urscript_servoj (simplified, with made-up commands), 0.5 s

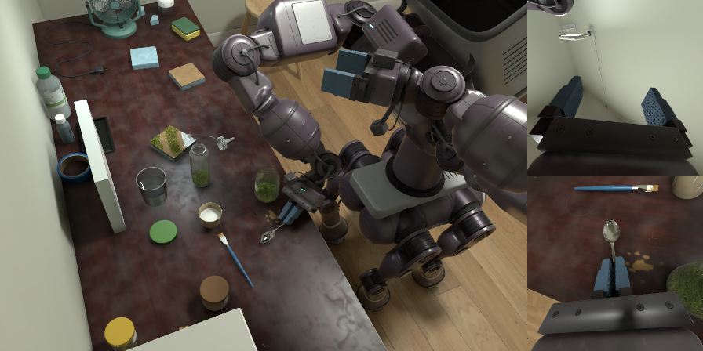R joints 133 24 -116 123 22 -82 -51, 571 102 22, 73 31 -61, 40 -92 0, 7. L joints 61 118 23 141 -108 27 54, 537 134 518, 71 -70 -7, 69 67 26, 94. Torso joints 76. Camera 927 663 1015, -28 -56 -78, -92 39 5
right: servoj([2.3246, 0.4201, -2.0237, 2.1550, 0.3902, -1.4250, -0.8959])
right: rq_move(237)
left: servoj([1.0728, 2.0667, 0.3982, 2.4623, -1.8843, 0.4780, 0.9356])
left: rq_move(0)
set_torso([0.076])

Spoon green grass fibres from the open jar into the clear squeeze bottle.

right: servoj([2.3437, 0.4311, -2.0081, 2.1700, 0.4121, -1.4256, -0.9049])
right: rq_move(255)
left: servoj([1.1571, 2.0577, 0.2512, 2.4636, -1.9454, 0.4327, 0.9590])
